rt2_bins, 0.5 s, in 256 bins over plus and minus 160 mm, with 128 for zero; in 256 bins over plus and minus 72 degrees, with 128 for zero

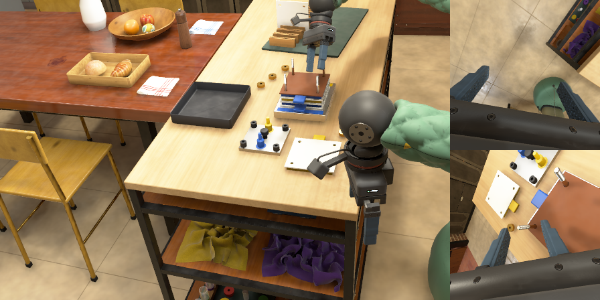R 670 -188 160, 22 63 -74, 49 -73 -48, 50. L 692 559 262, 0 0 -100, 0 -100 0, 110. Base. Camera 859 1207 927, 8 -80 -60, -99 0 -13

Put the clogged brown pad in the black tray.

0 122 62 111 171 152 108 138 128 128 128 128 128 128 0 128 128 128
